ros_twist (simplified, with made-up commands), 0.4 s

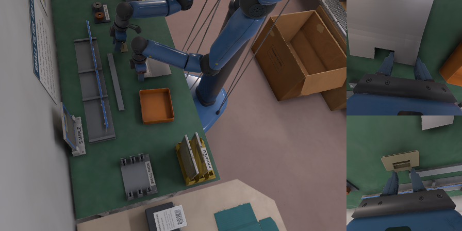R 466 -167 48, 25 -1 -97, 8 100 1, 35. L 395 12 13, 0 0 -100, 8 100 0, 52. Base. Camera 600 696 1082, -24 -35 -90, -93 35 12

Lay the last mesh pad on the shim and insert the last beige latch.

right_twist: {linear: {x: 0.000, y: 0.000, z: 0.000}, angular: {x: 0.00, y: 0.00, z: 0.00}}
right_gripper: {position: 0.029}
left_twist: {linear: {x: -0.001, y: 0.000, z: 0.014}, angular: {x: 0.00, y: 0.00, z: 0.00}}
left_gripper: {position: 0.069}
cmd_vel: {linear: {x: 0.000, y: 0.000}, angular: {z: 0.000}}
